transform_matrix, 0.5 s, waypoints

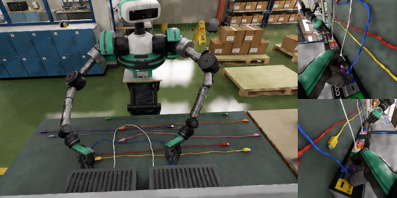R 625 -285 44, 70 2 -71, -6 100 -4, 3, tips 19 35 123, 17 60 125, 6 46 63, -10 44 56, -22 42 51. L 605 147 46, 72 -2 -69, 10 99 7, 4, tips 15 -35 123, 16 -62 125, 7 -45 62, -10 -43 56, -22 -42 51. Base. Camera 1079 38 795, -81 0 -59, 2 100 -3
right matrix: -0.708 -0.062 0.703 0.625 -0.072 0.997 0.015 -0.285 -0.702 -0.040 -0.711 0.044; gripper: 0.003; thumb: 0.019 0.035 0.123; index: 0.017 0.060 0.125; middle: 0.006 0.046 0.063; ring: -0.010 0.044 0.056; little: -0.022 0.042 0.051
left matrix: -0.682 0.101 0.724 0.605 0.120 0.992 -0.025 0.147 -0.721 0.070 -0.689 0.046; gripper: 0.004; thumb: 0.015 -0.035 0.123; index: 0.016 -0.062 0.125; middle: 0.007 -0.045 0.062; ring: -0.010 -0.043 0.056; little: -0.022 -0.042 0.051
base: 0.000 0.000 0.000

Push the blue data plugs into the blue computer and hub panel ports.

right matrix: -0.706 -0.058 0.705 0.630 -0.073 0.997 0.008 -0.286 -0.704 -0.046 -0.709 0.044; gripper: 0.000; thumb: 0.019 0.062 0.111; index: 0.021 0.032 0.112; little: -0.021 0.041 0.051
left matrix: -0.683 0.101 0.723 0.608 0.120 0.992 -0.025 0.147 -0.720 0.070 -0.690 0.045; gripper: 0.000; thumb: 0.016 -0.046 0.119; index: 0.017 -0.050 0.121; ring: -0.010 -0.042 0.056; little: -0.021 -0.041 0.051
